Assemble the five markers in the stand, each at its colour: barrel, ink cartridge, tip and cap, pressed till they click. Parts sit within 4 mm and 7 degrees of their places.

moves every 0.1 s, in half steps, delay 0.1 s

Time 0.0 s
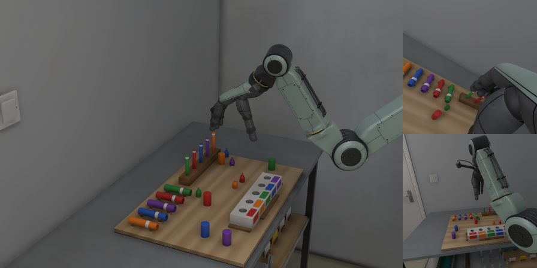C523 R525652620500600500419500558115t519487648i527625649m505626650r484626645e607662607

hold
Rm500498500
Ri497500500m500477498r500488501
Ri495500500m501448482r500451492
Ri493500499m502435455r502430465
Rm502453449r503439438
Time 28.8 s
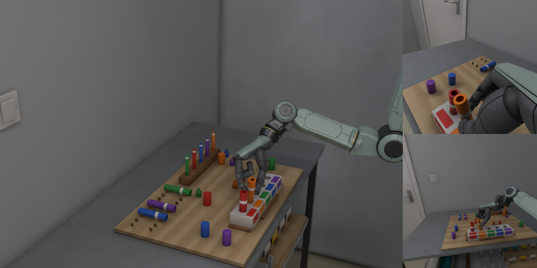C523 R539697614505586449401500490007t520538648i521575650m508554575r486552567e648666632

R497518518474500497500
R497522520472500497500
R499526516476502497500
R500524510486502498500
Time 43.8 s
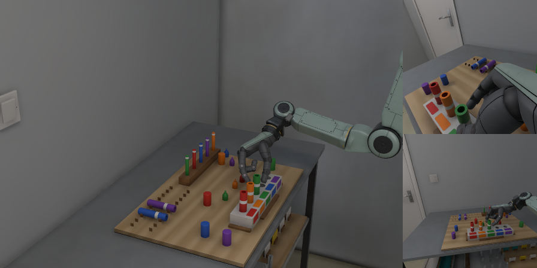C523 R544696633506570429401499490018t519531649i520582651m508553586r486548579e645666637

R478418513508494506500
R466442499514488512500
R451472486521484515500m499500501
R447496478525484517500
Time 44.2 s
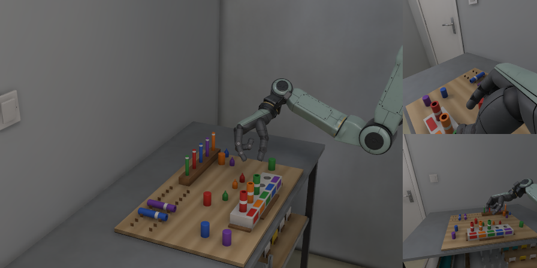C523 R540679635506575434401495485018t519531649i520582651m508553588r486548580e638664641

R447510476527484519500
R449514474527484521500m500500501
R449516474525484521500
R449516474525484521500
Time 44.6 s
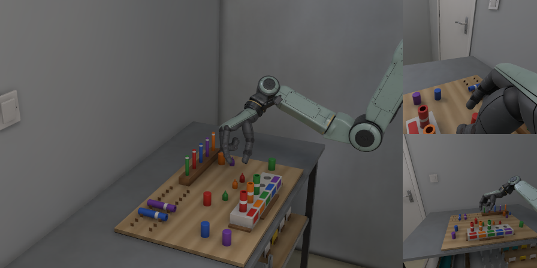C523 R528681631502587452405486471018t519531649i520582651m508553589r486548580e630662641

R447516476527486521500
R449516474527486521500
R451516474525484521500
R451518474525484521500
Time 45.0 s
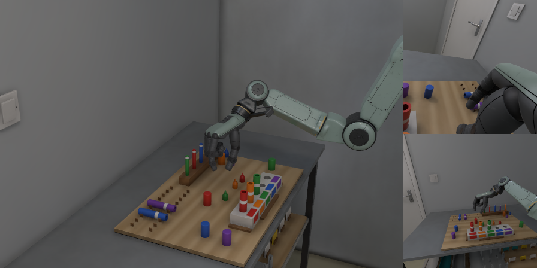C523 R516685626494595470413480456017t519531649i520582651m508552590r486548580e623660639

R449518474527484521500
R449518476527484521500
R451518476525486521500
R451518474525486521500
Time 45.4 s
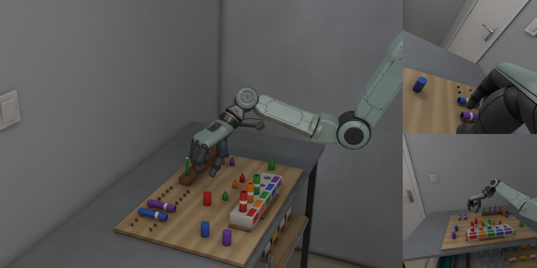C523 R504689622482598488423478441017t519531649i520582651m508552590r486548580e617658636

R451518474527484521500
R451518476527484521500
R451520476527484521500
R451520476525484519500
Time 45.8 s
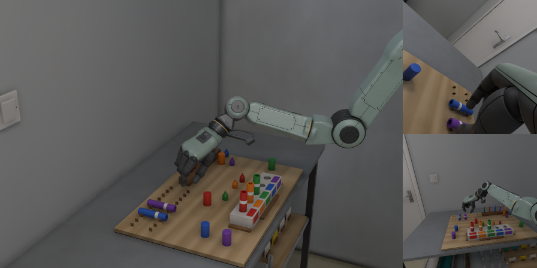C523 R492693617468595505434481428017t519531649i520582651m508552590r486548580e612655633

R451520476525484519500
R451520478525484521500
R451522476525484521500
R451520478525484521500
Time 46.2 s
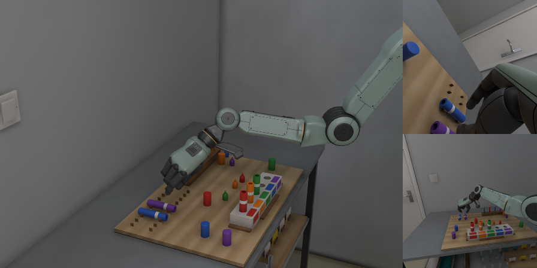C523 R480697612453587518446488417017t519531649i520582651m508552590r486548580e605652629

R455518480525486519500
R465514485519488515500
R478510489512492512500
R486508494508494508500
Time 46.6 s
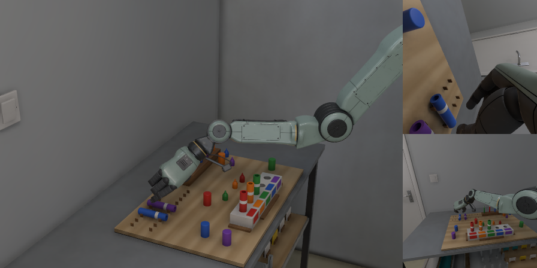C523 R469701608440575527457497410017t519531649i520582651m508552590r486548580e599647626

R490504496504496504500
hold
R500502498500500500500
hold
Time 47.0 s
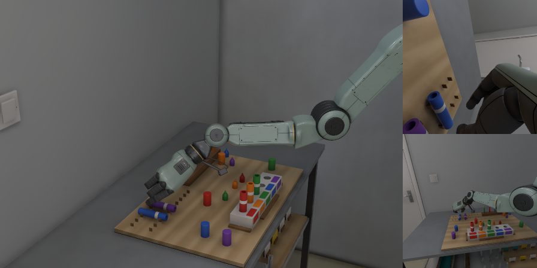C523 R467702607437572528459500409017t519531649i520582651m508552590r486548580e597646625

hold
R500520502
R500540502
R500550500
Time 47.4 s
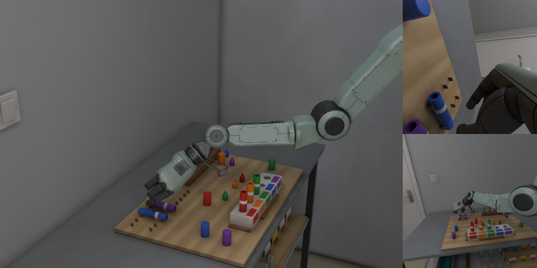C523 R467704607437572528459500409017t519531649i520582651m508552590r486548580e596645625

R498548500
R500538500
R502526500
R502514500
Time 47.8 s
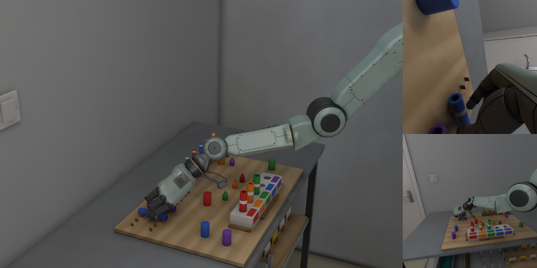C523 R466714607437572528459500409017t519531649i520582651m508552590r486548580e593643625

hold
hold
Rt500502500i500496500
R500500500t500505500i501493500
Ri501493500
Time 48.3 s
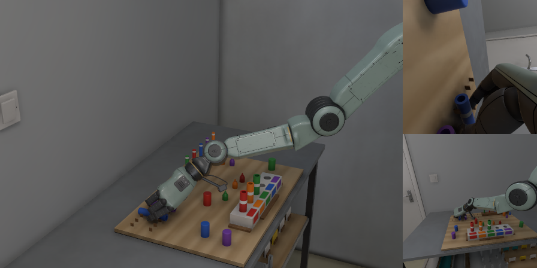C523 R467716607437572528459500409017t519531649i520581651m508552590r486548580e593642625

Rt500505500i501493500
Rt500504500i500498499
Rt500504500
Rt500502499i501493498
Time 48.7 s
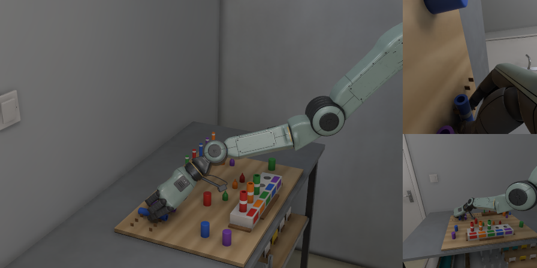C523 R466716607437572528459500409009t520536649i521575651m508553590r486548580e593642625

Rt501506498i502488498m500500497r500500497
Rt501511497i503484496m500499496
Rt501512497r500500496
Ri502485495m500500496r500500496
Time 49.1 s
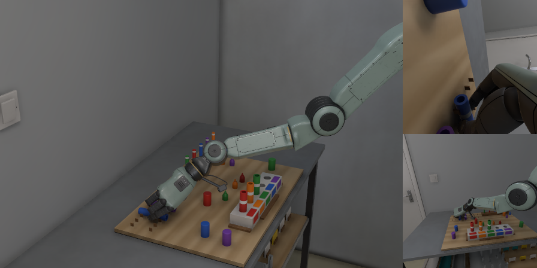C523 R466716607437572528459500409007t520537648i521574651m508553587r486548578e592642625

R502498502m500500496
R500492502m500500496r500500497
R500476502m500500496r500501497
R504458504
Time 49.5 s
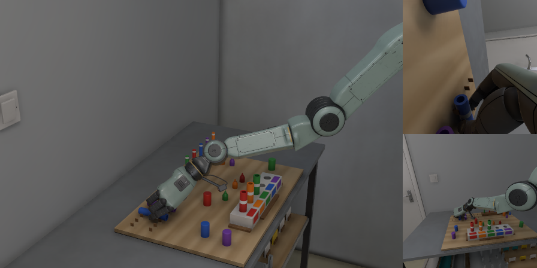C523 R466715607437572528459500409007t520537649i521573650m508552583r486548574e593642625

R518450507494506494500i502486496m500500496r500501497
R532450513488510490500
R545460520484514487500m500500497r500501497
R553474526479518483500
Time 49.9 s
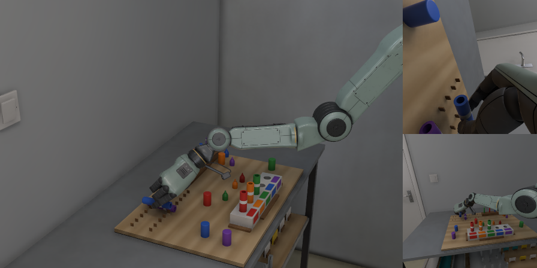C523 R470705608440576527456497410007t520537649i521573650m508552578r486550570e600648626

R559482530475520483500m500501498r500501498
R561484530475520483500
R559484530477520481500
R559484528477520481500
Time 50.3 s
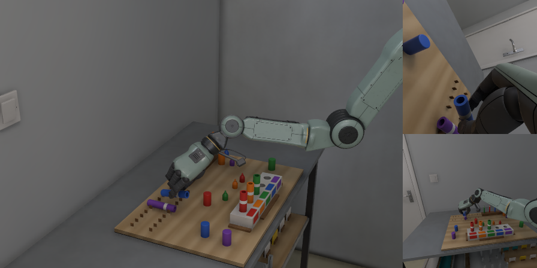C523 R484700614454586520443488419007t520537649i521573650m508553576r486551568e610655629

R559484528475520481500
R561486530475520481500
R561486530475520481500
R561486530475520481500
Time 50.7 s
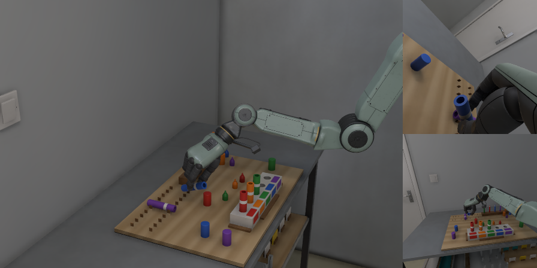C523 R498697620468594509429483431007t520537649i521573650m508553576r486551567e619659632

R559484530475520481500
R559486530477518481500
R561486530477518481500
R561486530475520481500
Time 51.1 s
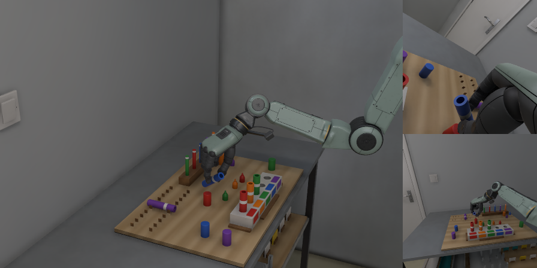C523 R512694625481598495418482446007t520536649i521573650m508553576r486551567e628662634

R561486530475520481500
R561488532475520481500
R561488530475518481500
R561488530475518481500
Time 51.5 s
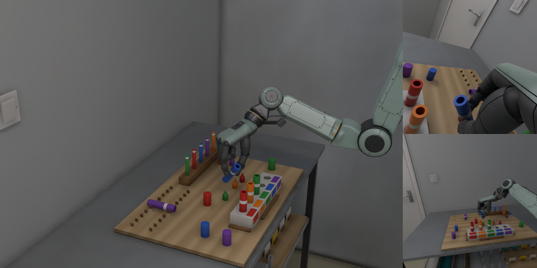C523 R527690631492597479408484463007t520536649i521573650m508553576r486551567e636664636

R561488532475518481500
R563488532475518479500
R561492530477518481500
R557498528477518483500
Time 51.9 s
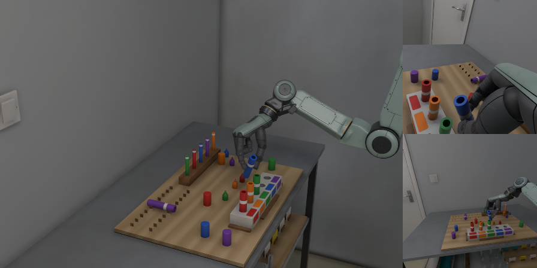C523 R539688636500593463403490477007t520536649i521573650m508553576r486551567e643666636

R543514521483514485500
R524530511492506490500
R510532504496502496500
R502524502
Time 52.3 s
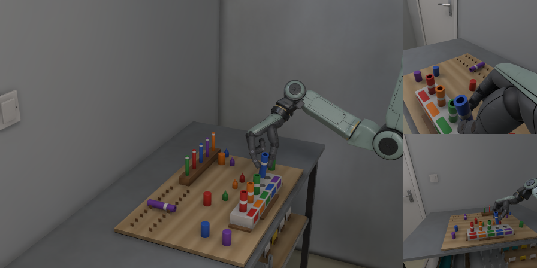C523 R551690641505586450401500490007t520536649i521573650m508553576r486551567e649666635

R500512502
R500504500
hold
hold
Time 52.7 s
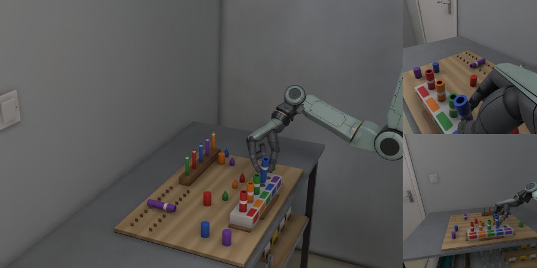C523 R551693641505586449401500490007t520536649i521573650m508553576r486551567e650666635

R496506500t502513496i502487496m500501500r500501500
R494512500
R496512498
R500508498
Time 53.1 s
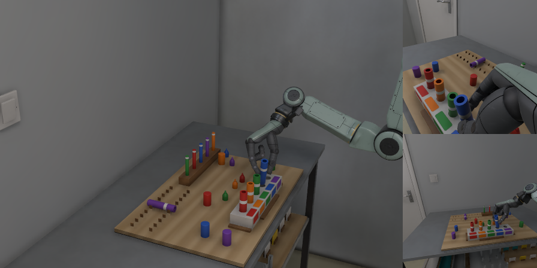C523 R551695641505586449401500490008t520537648i521573651m508554576r486552567e650666635

R502508496
R502506496498500500500
R500506500494500500500
R498508506488500498500
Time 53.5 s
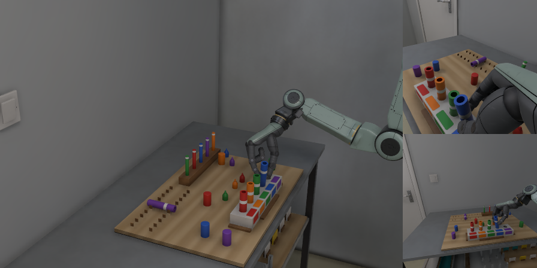C523 R551697640505585448401500490008t520537648i521573651m508554576r486552567e650667634

R496512514480500497500
R499518520474500497500
R499524518472500497500
R499526516476502497500
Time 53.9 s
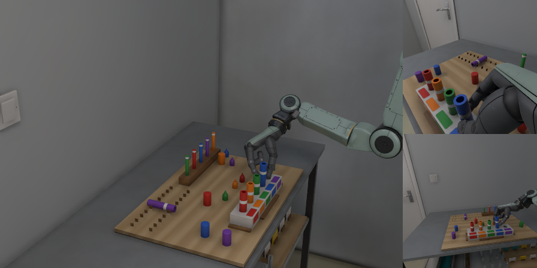C523 R551700643507575434401500490008t520537648i521573651m508554576r486552567e647666637

R500524510488502498500
R500518502
R500510498
hold
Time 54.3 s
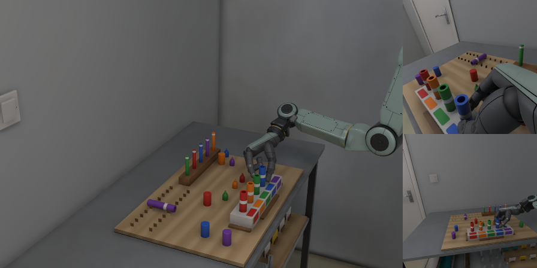C523 R550704644507569428400500490008t520537648i521573651m508554576r486552567e645665640

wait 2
Rt500507498i501493498
Rt501500500i500499500
Rt500499500i500501500
hold
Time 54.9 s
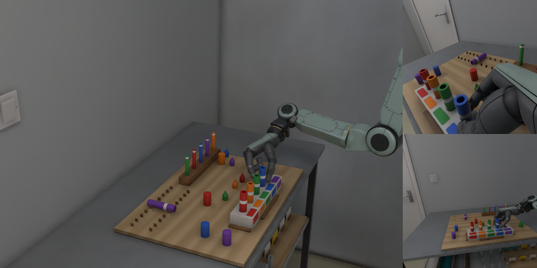C523 R550704644507570429400500490010t520535649i521574651m508554576r486552567e645666640

Rt500499500i500501500
Ri500501500
Rt500495500i499505500m500500501r500500501
Rt500495500i499507499m500501504r500498505
Rt499496500m500498508r501497508
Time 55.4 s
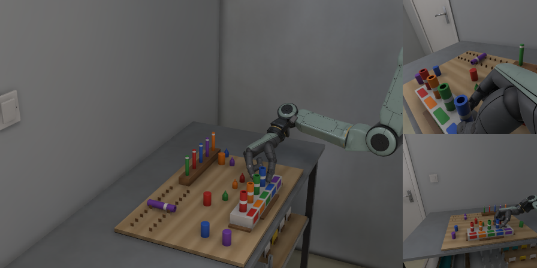C523 R550704644507570429400500490013t520533649i521576651m508554576r486552568e645666640

Rt499499500i499503500m500498509r501497508
Rt499501500m500499507r500499506
Rm500501504r500500504
R500490504m500500503r500500503
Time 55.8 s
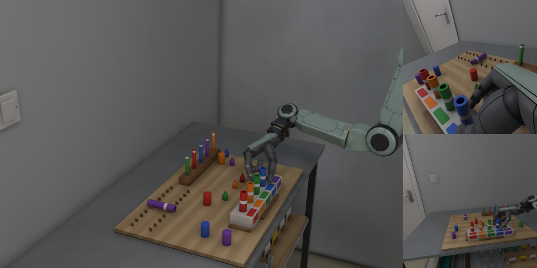C523 R550704644507570429400500490019t520530649i520582650m508552585r487548577e645666640

R498470508t500501500m500500502
R496448514m500500502
R499428518m500500502
R495418518500498500500
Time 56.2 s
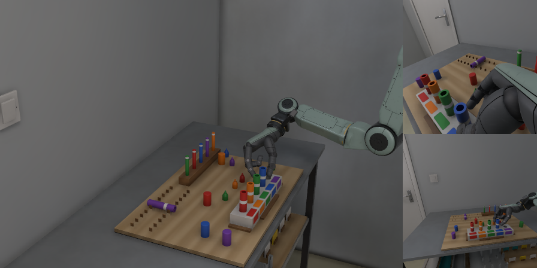C523 R550698646506570429400500491017t519531649i520582651m508553588r487548579e644665641

R485414517504494504500
R470428507512490510500
R458460491518488513500
R449486480523484517500
